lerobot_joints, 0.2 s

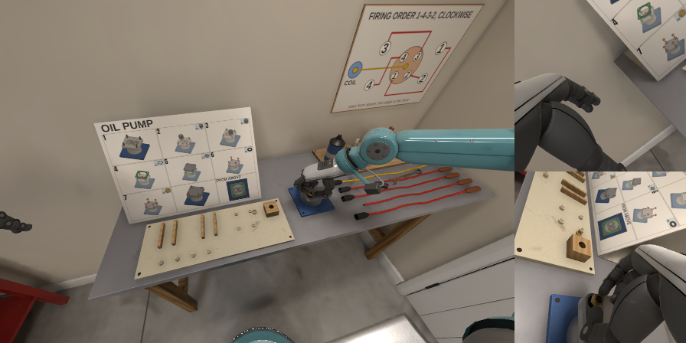R joints 120 72 -126 119 98 -37 -18, 447 -259 62, 0 -1 -100, 55 84 -1, 9, tips 17 30 106, 18 64 108, 6 44 74. L joints 49 111 -44 134 76 -46 40, 398 410 150, 0 0 -100, -100 0 0, 96, tips 15 12 123, 21 -106 124, 4 -106 125. Torso joints 253. Base. Head -14 44. Camera 169 -20 481, 69 -18 -70, -25 -97 0
{"right_j1.pos": 119.9, "right_j2.pos": 71.9, "right_j3.pos": -126.2, "right_j4.pos": 118.7, "right_j5.pos": 98.2, "right_j6.pos": -36.7, "right_j7.pos": -18.3, "right_grip.pos": 9, "right_thumb_x.pos": 17.1, "right_thumb_y.pos": 29.6, "right_thumb_z.pos": 106.0, "right_index_x.pos": 17.9, "right_index_y.pos": 63.8, "right_index_z.pos": 108.0, "right_middle_x.pos": 5.9, "right_middle_y.pos": 43.5, "right_middle_z.pos": 74.2, "left_j1.pos": 49.3, "left_j2.pos": 111.0, "left_j3.pos": -44.2, "left_j4.pos": 133.6, "left_j5.pos": 76.4, "left_j6.pos": -45.8, "left_j7.pos": 40.2, "left_grip.pos": 100, "left_thumb_x.pos": 15.2, "left_thumb_y.pos": 12.0, "left_thumb_z.pos": 123.1, "left_index_x.pos": 21.2, "left_index_y.pos": -105.7, "left_index_z.pos": 124.2, "left_middle_x.pos": 4.1, "left_middle_y.pos": -106.2, "left_middle_z.pos": 125.3, "t1.pos": 253.3, "forward.pos": 0.0, "left.pos": 0.0, "turn_left.pos": 0.0, "pan.pos": -14.2, "tilt.pos": 44.4}

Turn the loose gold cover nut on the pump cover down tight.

{"right_j1.pos": 113.9, "right_j2.pos": 68.1, "right_j3.pos": -119.4, "right_j4.pos": 110.0, "right_j5.pos": 118.5, "right_j6.pos": -45.9, "right_j7.pos": -52.0, "right_grip.pos": 9, "right_thumb_x.pos": 17.0, "right_thumb_y.pos": 29.4, "right_thumb_z.pos": 106.0, "right_index_x.pos": 17.8, "right_index_y.pos": 63.2, "right_index_z.pos": 107.6, "right_middle_x.pos": 5.9, "right_middle_y.pos": 43.7, "right_middle_z.pos": 74.5, "left_j1.pos": 49.3, "left_j2.pos": 111.0, "left_j3.pos": -44.2, "left_j4.pos": 133.6, "left_j5.pos": 76.4, "left_j6.pos": -45.9, "left_j7.pos": 40.2, "left_grip.pos": 100, "left_thumb_x.pos": 15.2, "left_thumb_y.pos": 12.0, "left_thumb_z.pos": 123.1, "left_index_x.pos": 21.2, "left_index_y.pos": -105.7, "left_index_z.pos": 124.2, "left_middle_x.pos": 4.1, "left_middle_y.pos": -106.2, "left_middle_z.pos": 125.3, "t1.pos": 253.4, "forward.pos": 0.0, "left.pos": 0.0, "turn_left.pos": 0.0, "pan.pos": -14.2, "tilt.pos": 44.4}
